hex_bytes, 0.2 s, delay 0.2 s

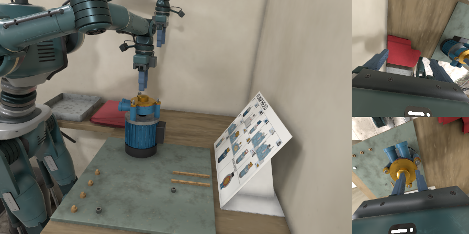R -100 282 973, 0 100 0, 16 0 99, 27. L -56 157 1282, 0 100 0, -8 0 -100, 110. Base. Camera 553, 3 38 93, 100 -8 0

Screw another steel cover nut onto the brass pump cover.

74557B87280C8103BFC0F800800800800800800000800800800
